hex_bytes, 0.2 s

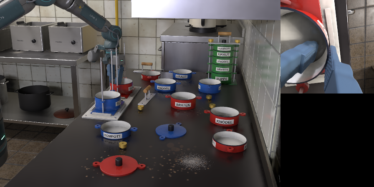R -136 461 1542, 0 100 -1, -79 0 62, 18. Base. Camera 505, 0 32 95, 100 0 0

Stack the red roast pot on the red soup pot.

7FD818758800800800CCC800800800
